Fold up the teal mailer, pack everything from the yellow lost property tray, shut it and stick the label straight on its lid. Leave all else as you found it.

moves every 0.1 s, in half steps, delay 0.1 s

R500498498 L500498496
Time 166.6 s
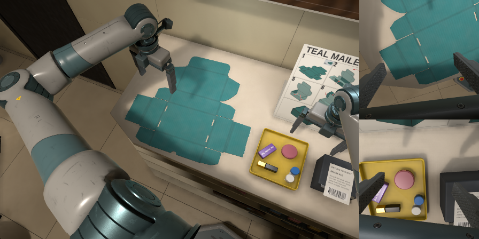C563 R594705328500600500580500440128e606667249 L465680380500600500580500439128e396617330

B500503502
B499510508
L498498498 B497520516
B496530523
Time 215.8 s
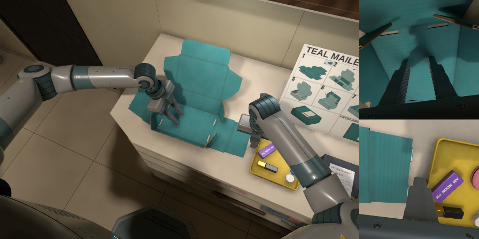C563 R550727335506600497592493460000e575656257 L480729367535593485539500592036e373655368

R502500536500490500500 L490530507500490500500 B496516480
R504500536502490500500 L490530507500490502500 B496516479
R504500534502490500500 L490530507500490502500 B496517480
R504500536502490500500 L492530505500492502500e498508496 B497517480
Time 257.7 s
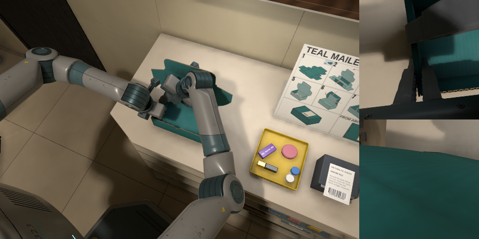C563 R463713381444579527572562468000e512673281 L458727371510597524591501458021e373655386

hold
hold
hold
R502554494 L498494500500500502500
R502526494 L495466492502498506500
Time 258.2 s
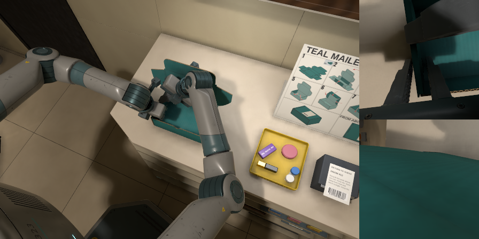C563 R463713381444579527572562468000e512673281 L458727371509597524591502458026e374655386

R505494490 L493434482
R523460478493500486500 L492406476
R546430463495500482500 L488392477496502498500e500448522
R580420440497502478500 L478394494481514491500e448442528
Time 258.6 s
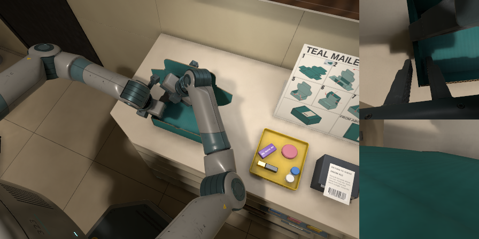C563 R464712381447581524574558466000e514672281 L457719369506597525591504459026e376652387

R609436422494502474500 L465402518465526486500e394436531
R631460415490508475500 L453416547455536481500e355438524
R639478416486514477500 L448422566456542477500
R643494418483522481500 L445426576470548478500
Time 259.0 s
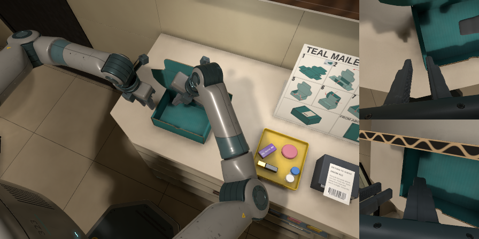C563 R478701371458588523580548464000e527665274 L453703370513598511587494450026e362641392

R645502418481528483500 L443430578487550479500
R647504418481530483500 L443432576501552482500
R649508418483530481500 L443436572507552483500
R649510420483530481500 L445442568509548485500
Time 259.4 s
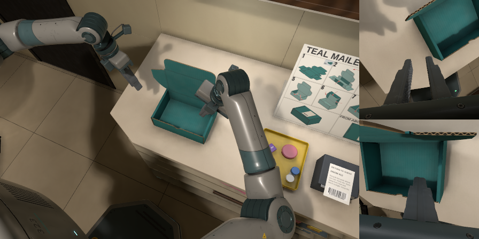C563 R506700355473595518578532446000e538660262 L442689385526596488564474428026e340632393

R647514422483532481500 L452452557509542487500
R647524428481532483500e537472449 L470470536505526492500
R648536432481530483500 L487486515504514496500
R646548440483530483500 L498496502
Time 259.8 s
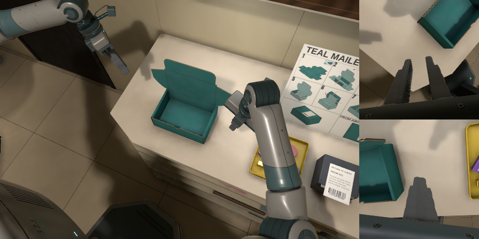C563 R529702343485598513570520431000e546656250 L434680395531594486542473414026e330627391

R641556448485528485500
R623552457487524485500
R598544467489518489500
R559526480493512490500
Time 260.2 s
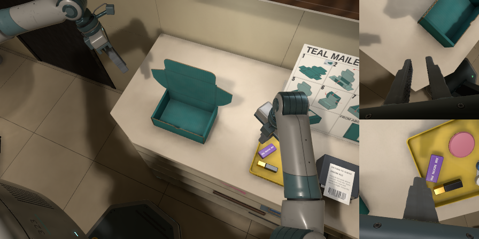C563 R555710333495600504557506418000e549654245 L434679396531594485539473412026e329627391

hold
hold
hold
hold
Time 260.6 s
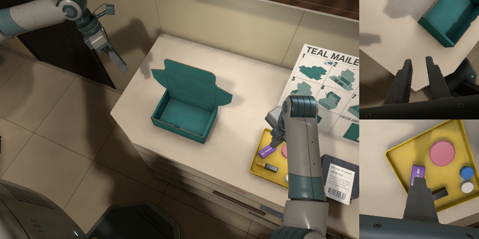C563 R565715329500600500552500414000e549653245 L434679396531594485539473412026e329627391

hold
L498500498
hold
hold
hold
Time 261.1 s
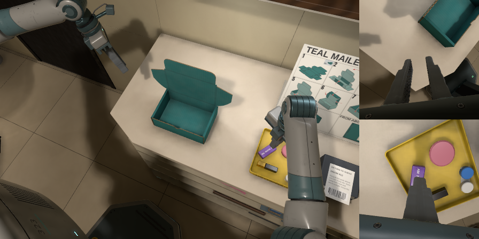C563 R565715329500600500552500414000e549653245 L433680396531594485539473412026e329627391

R500508498500500500540
R500516500500500500540
R500524500500498500537
R500524502
R500524500
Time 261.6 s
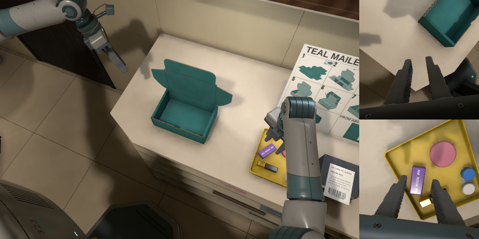C563 R565717330500600500552500415046e549654246 L433680396531594485539473412026e329627391

R498524500
R498528500
R500534500
R502540500
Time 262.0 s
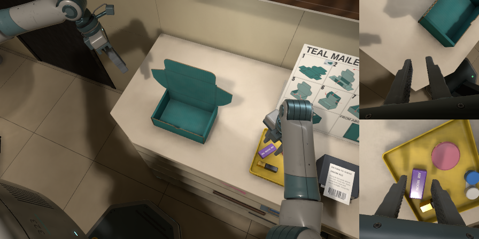C563 R565721330500600500553500415046e547656246 L433680396531594485539473412026e329627391

R502542498
R500530498
hold
R498502498
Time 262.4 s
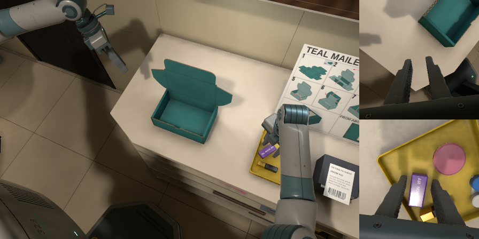C563 R565729330500600500552500415046e546659247 L433680397531594485539473412026e329627391

hold
hold
R500498498500500500479
hold
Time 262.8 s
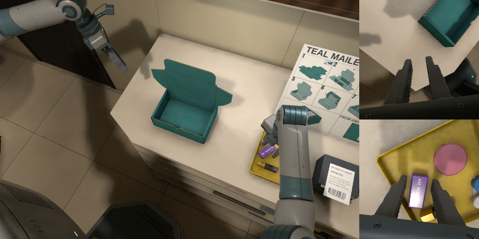C563 R565730330500600500552500415046e546659247 L433680396531594485539473412026e329627391

hold
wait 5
R498494498
R498472498
R498444498e514474501
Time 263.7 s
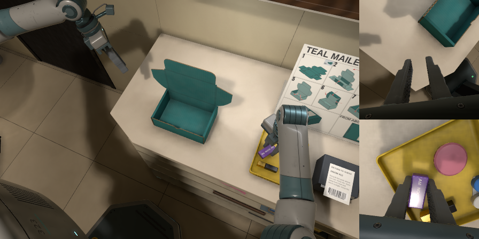C563 R565729330500600500553500415029e546659247 L433680396531594485539473412026e329627391

R492420499500502500500
R478410501500506502500
R445414512500516502500
R411426524500526502500
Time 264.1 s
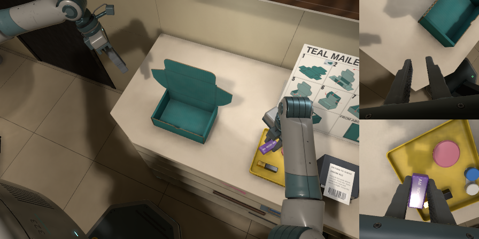C563 R564718331501600500551500414029e548654246 L433680396531594485539473412026e329627391

R384440534500534500500
R370452537500538500500e485490551
R364464539500540500500e490474557
R365470541500542502500e490464563
